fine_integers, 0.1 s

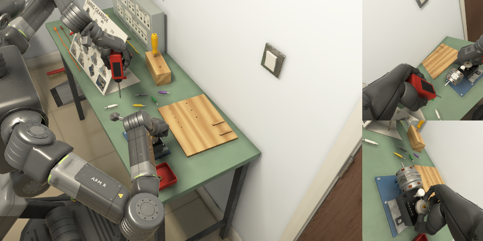R 403 -137 74, 3 -5 -100, 82 57 0, 20, tips 17 22 106, 18 70 108, 6 45 63, -10 43 56, -22 42 51. L 370 68 289, 0 -1 -100, -97 23 0, 35, tips 5 -20 123, 22 -69 125, 5 -71 126, -13 -71 122, -27 -67 109. Base. Camera 77 -841 992, 37 59 -72, 86 -51 3
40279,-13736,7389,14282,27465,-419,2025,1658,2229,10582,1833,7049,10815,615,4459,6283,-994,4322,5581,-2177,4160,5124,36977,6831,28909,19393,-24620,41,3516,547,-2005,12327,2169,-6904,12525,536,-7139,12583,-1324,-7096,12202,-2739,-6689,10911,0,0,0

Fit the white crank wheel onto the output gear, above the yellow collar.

40327,-13757,7485,14271,27460,-398,2322,1658,1929,10582,1788,7161,10814,614,4461,6275,-1025,4265,5591,-2116,4072,5122,37729,1257,29304,18315,-25230,201,2015,1399,-5808,11020,1979,-4798,11844,552,-5954,12202,-1248,-6574,12083,-2732,-6677,10909,-6,7,0
